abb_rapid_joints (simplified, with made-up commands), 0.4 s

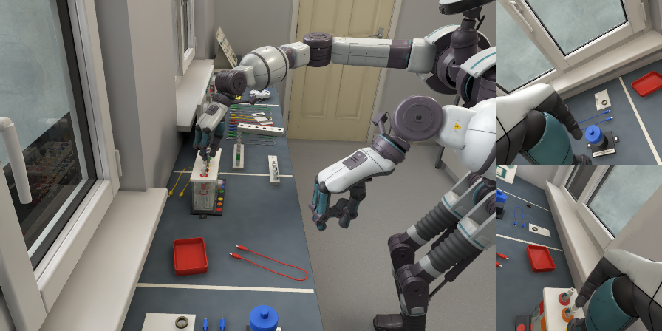R joints 112 16 -98 68 102 -38 -14, 875 152 194, 7 11 -99, 48 87 13, 9, tips 21 37 153, 24 78 154, 9 54 93. L joints 107 105 -78 120 70 -65 42, 521 625 309, 1 1 -100, -93 -38 -1, 15, tips 22 -34 153, 23 -83 155, 9 -54 93. Torso joints 473. Base. Camera 643 1279 777, 8 -88 -48, -99 -11 4
T_ROB_R: MoveAbsJ [112.2,15.5,-98.1,67.9,101.6,-38.2,-14.2], v10, fine, tool0;
T_ROB_R: g_MoveTo 8.7;
T_ROB_R: Set_thumb [21.4,36.8,152.9];
T_ROB_R: Set_index [23.5,77.7,153.8];
T_ROB_R: Set_middle [8.9,53.9,92.8];
T_ROB_L: MoveAbsJ [106.5,104.9,-77.5,119.9,70.1,-65.0,42.2], v10, fine, tool0;
T_ROB_L: g_MoveTo 14.5;
T_ROB_L: Set_thumb [21.5,-33.7,153.1];
T_ROB_L: Set_index [23.0,-82.9,155.1];
T_ROB_L: Set_middle [8.6,-54.3,92.8];
Set_torso [473.1];
Set_base [0.0,0.0,0.0];

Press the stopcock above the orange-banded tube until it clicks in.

T_ROB_R: MoveAbsJ [110.8,14.3,-98.6,65.6,101.4,-39.0,-15.6], v60, fine, tool0;
T_ROB_R: g_MoveTo 10.1;
T_ROB_R: Set_thumb [21.5,36.6,153.0];
T_ROB_R: Set_index [22.5,80.0,154.9];
T_ROB_R: Set_middle [8.9,53.7,92.3];
T_ROB_L: MoveAbsJ [106.6,104.2,-77.3,119.2,70.2,-65.2,42.0], v20, fine, tool0;
T_ROB_L: g_MoveTo 14.4;
T_ROB_L: Set_thumb [21.2,-33.3,153.1];
T_ROB_L: Set_index [23.1,-83.0,155.0];
T_ROB_L: Set_middle [8.6,-54.2,92.8];
Set_torso [471.0];
Set_base [-0.2,0.0,0.0];
